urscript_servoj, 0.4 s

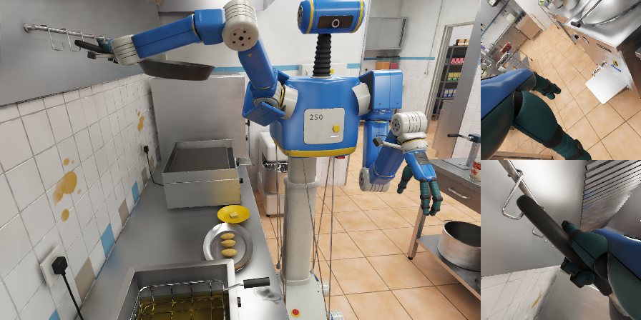R joints 130 44 105 92 -50 51 -60, 77 -767 776, -61 -50 -62, -67 -10 74, 0, tips 56 102 76, 22 38 73, 6 33 64. L joints 16 -4 -8 136 -9 -115 6, 467 138 401, 0 0 -100, -100 0 0, 96, tips 15 12 123, 21 -106 124, 4 -106 125. Torso joints 848. Base. Camera 1085 -393 793, -93 6 -37, 8 100 -2
servoj([2.2666, 0.7701, 1.8279, 1.6105, -0.8791, 0.8947, -1.0406]) # right
rq_move(255) # right
set_thumb([0.056, 0.102, 0.076]) # right
set_index([0.022, 0.038, 0.073]) # right
set_middle([0.006, 0.033, 0.064]) # right
servoj([0.2839, -0.0629, -0.1376, 2.3765, -0.1645, -2.0127, 0.1086]) # left
rq_move(0) # left
set_thumb([0.015, 0.012, 0.123]) # left
set_index([0.021, -0.106, 0.124]) # left
set_middle([0.004, -0.106, 0.125]) # left
set_torso([0.848])
set_base([0.000, 0.000, 0.0000])

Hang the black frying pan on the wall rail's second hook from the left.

servoj([2.2762, 0.7721, 1.8426, 1.6191, -0.8805, 0.9029, -1.0742]) # right
set_thumb([0.065, 0.095, 0.080]) # right
set_index([0.022, 0.039, 0.068]) # right
set_middle([0.005, 0.038, 0.057]) # right
servoj([0.2834, -0.0623, -0.1339, 2.3777, -0.1617, -2.0134, 0.1068]) # left
set_base([0.000, 0.000, -0.0002])
